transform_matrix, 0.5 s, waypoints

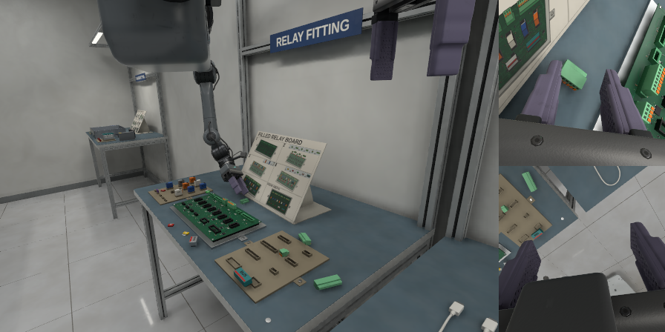R 329 -360 462, 0 0 -100, 0 -100 0, 94. L 177 351 43, 36 -66 -66, -60 -71 37, 40. Base. Camera 94 -671 443, 11 95 -28, 99 -13 -4
right matrix: 1.000 0.000 0.000 0.329 0.000 -1.000 0.000 -0.360 0.000 0.000 -1.000 0.462; gripper: 0.094
left matrix: 0.711 -0.602 0.362 0.177 -0.264 -0.707 -0.656 0.351 0.651 0.371 -0.662 0.043; gripper: 0.040
base: 0.000 0.000 0.000

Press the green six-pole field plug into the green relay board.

right matrix: 1.000 0.000 0.000 0.330 0.000 -1.000 0.000 -0.360 0.000 0.000 -1.000 0.462
left matrix: 0.246 -0.881 0.404 0.175 -0.442 -0.473 -0.762 0.355 0.862 0.009 -0.506 0.039
